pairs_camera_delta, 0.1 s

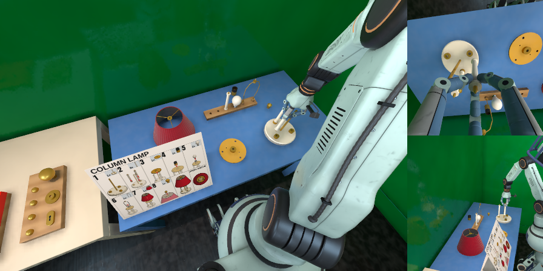R 373 -91 712, -1 49 87, -96 -24 12, 10, tips 0 -13 146, 11 6 146, -11 6 146. Base. Head -18 61. Camera 793, 0 -49 -87

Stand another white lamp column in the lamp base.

position x=+20 y=+18 z=+19 rotation rx=-0.1 ry=-0.1 rz=-1.2 grip=-10 thumb thumb_x=+0 thumb_y=+10 thumb_z=-5 index index_x=-13 index_y=-7 index_z=-8 middle middle_x=+13 middle_y=-7 middle_z=-8 | base forward=+0 left=+0 turn_left=+0.0 | head pan=+0.2 tilt=+0.0
